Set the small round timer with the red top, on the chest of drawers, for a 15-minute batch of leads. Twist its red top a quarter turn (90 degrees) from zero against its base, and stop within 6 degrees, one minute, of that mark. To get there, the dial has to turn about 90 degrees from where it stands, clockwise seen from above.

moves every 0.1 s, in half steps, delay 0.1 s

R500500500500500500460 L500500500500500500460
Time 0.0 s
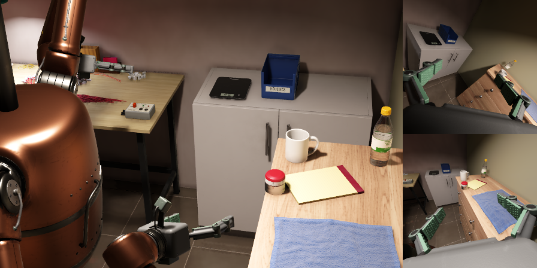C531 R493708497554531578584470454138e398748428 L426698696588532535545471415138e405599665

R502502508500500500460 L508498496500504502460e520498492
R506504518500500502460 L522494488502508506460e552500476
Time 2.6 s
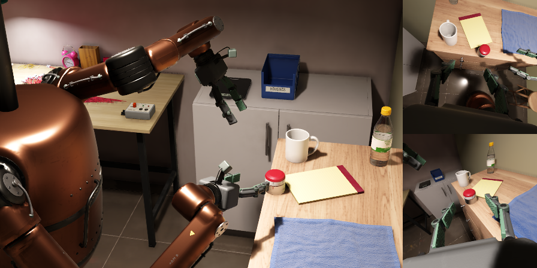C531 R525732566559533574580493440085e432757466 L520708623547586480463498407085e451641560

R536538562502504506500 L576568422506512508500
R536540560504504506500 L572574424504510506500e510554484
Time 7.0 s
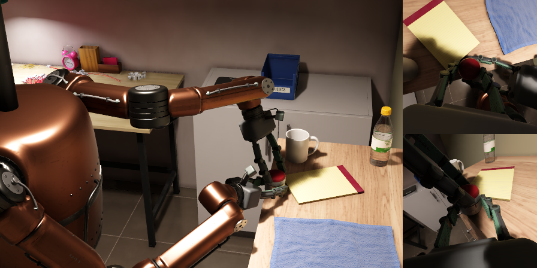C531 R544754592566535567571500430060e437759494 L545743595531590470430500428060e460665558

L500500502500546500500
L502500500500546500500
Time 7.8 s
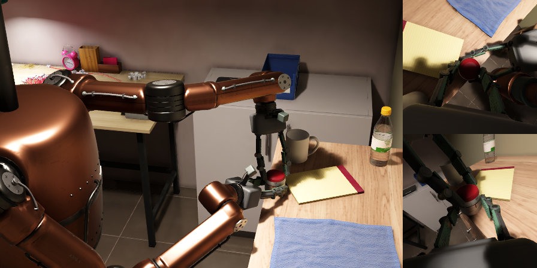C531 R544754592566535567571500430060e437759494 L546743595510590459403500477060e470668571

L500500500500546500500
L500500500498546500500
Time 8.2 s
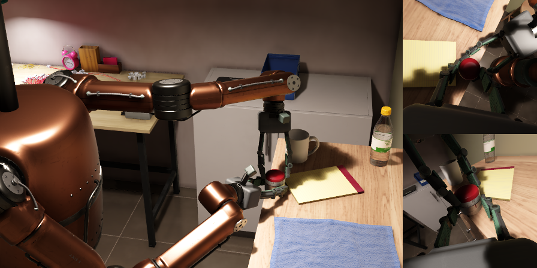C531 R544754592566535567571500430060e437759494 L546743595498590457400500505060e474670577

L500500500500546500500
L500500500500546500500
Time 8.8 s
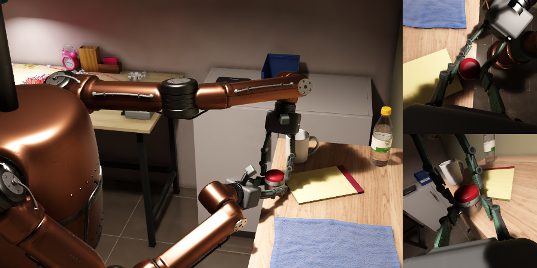C531 R544754592566535567571500430060e437759494 L547743595483590461409500541060e478674587

hold
L498500500
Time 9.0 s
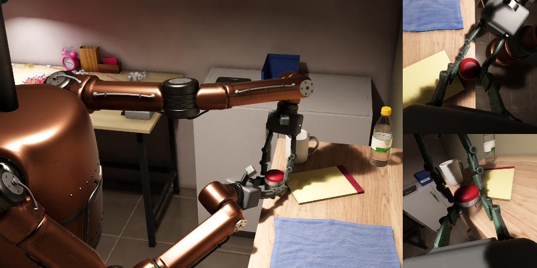C531 R544754592566535567571500430060e437759494 L547743595480591463412500547060e479675588

hold
hold
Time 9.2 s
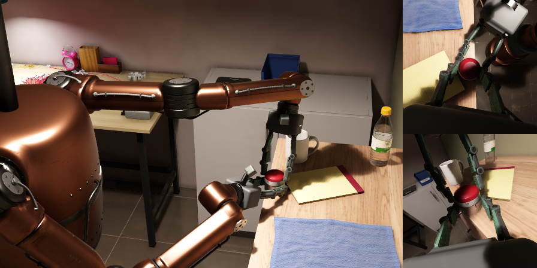C531 R544754592566535567571500430060e437759494 L547743595480591463412500548060e479675589

R502500500500500500525 L498500500500500502525
hold
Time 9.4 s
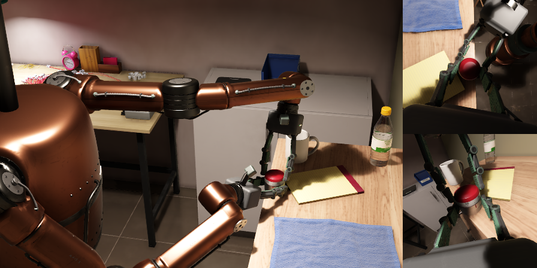C531 R544754592566535567571500430060e437759494 L547743595480591463412500548060e479675589

hold
R498498500 L500498500
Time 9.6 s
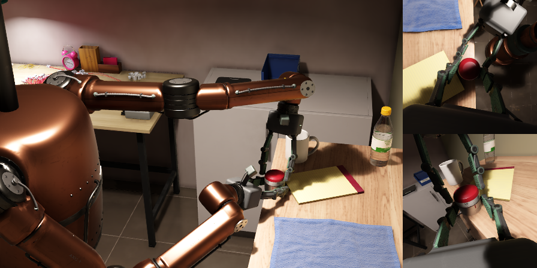C531 R544755592566535567571500430070e438759494 L546743595479590463412500548070e479675589

hold
hold
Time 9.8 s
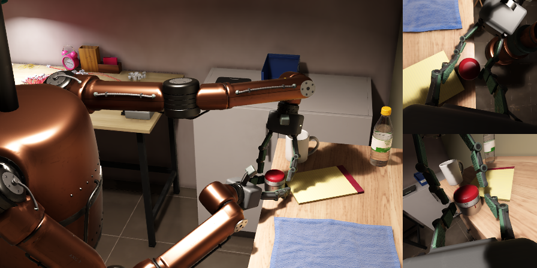C531 R544754592566535567571500430085e438759494 L546743595479590463412500548085e479675589

R498498500 L500498500
R492490494 L498488500
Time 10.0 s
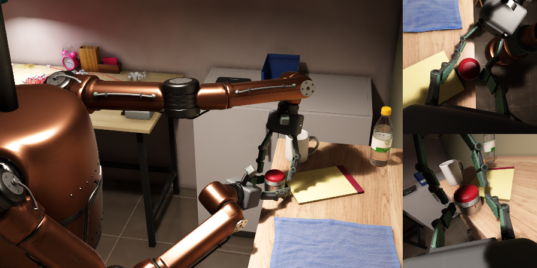C531 R544754592566535567571500430085e437759494 L546743595479590463412500548085e479675589

R482480484 L496476500e498482498
R468464468 L490456500e492468490
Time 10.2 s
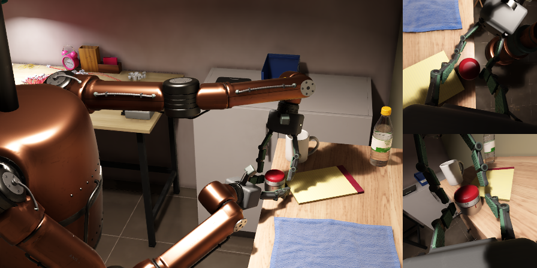C531 R544754591566535567571500430085e437759494 L546742595479590463412500548085e479675589

R456450456 L482440502
R448440446 L466428504
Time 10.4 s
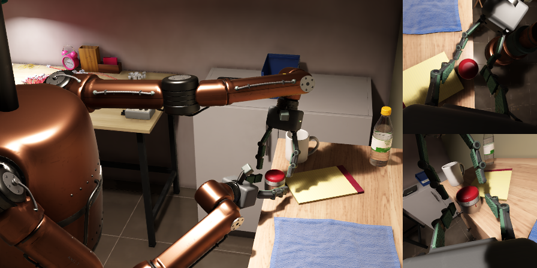C531 R541750588566535567571500430085e436760492 L546738595479590463412500548085e479673589

R446436446 L454422506
R450442448 L448430506
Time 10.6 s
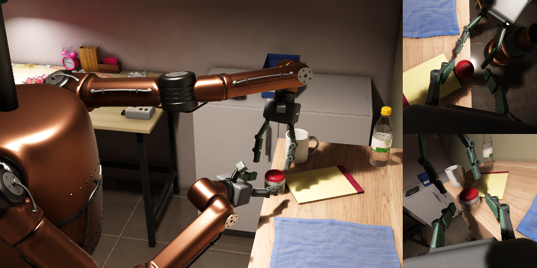C531 R536745584566534567571500430085e434761488 L543732596480590463412500548085e477669586

R456448458 L450440506
R468462468 L458458506
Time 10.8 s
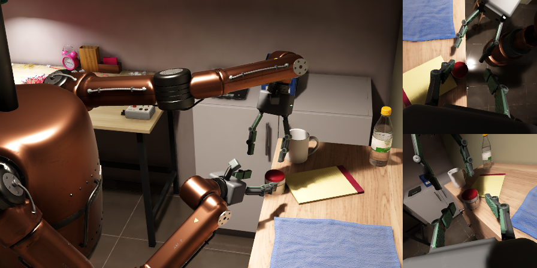C531 R532740579566534567571500430085e433761484 L538726596480591462412500548085e475665582

R480474480 L468470506
R490488490 L482484504e492484492
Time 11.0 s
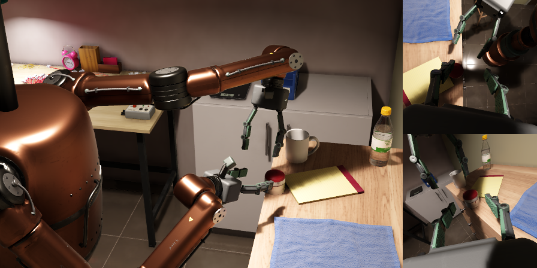C531 R529736576566535567571500430085e432761482 L534722597480590462412500548085e473663579

L492492502
hold
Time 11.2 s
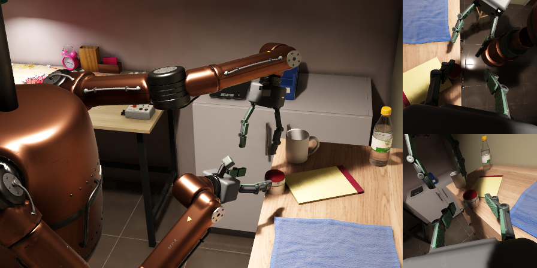C531 R528736575566535567571500430085e432761481 L533721597480591463412500548085e472662577

hold
hold
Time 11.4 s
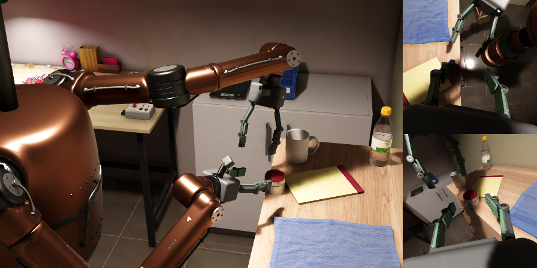C531 R528736576566535567571500430085e432761481 L533721597479590463412500548085e472661577

hold
hold
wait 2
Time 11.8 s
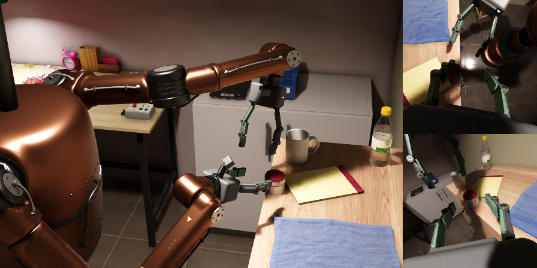C531 R528736576566535567571500430085e432761481 L533721597479590463412500548085e472661578

hold
hold
hold
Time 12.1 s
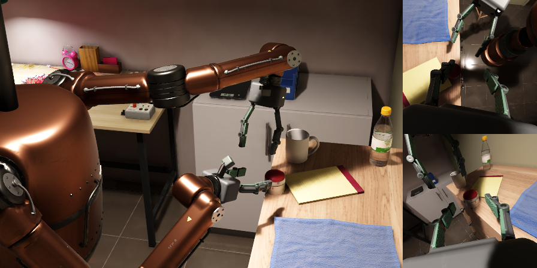C531 R528736576566535567571500430085e432761481 L533721597479590463412500548085e472661578

hold
hold
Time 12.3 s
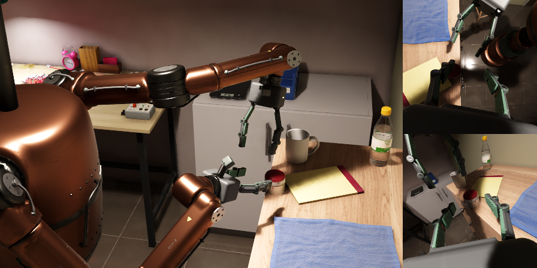C531 R528736576566535567571500430085e432761481 L533721597479590463412500548085e472661578

hold
hold
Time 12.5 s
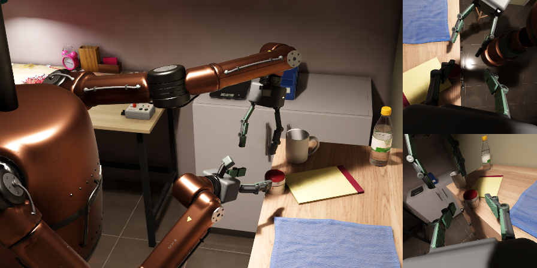C531 R528736576566535567571500430085e432761481 L533721597479590463412500548085e472661578

hold
hold
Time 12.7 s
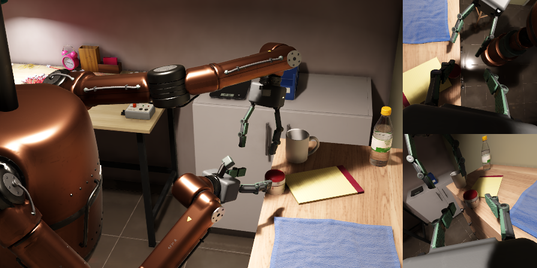C531 R528736576566535567571500430085e432761481 L533721597479590463412500548085e472661578

done
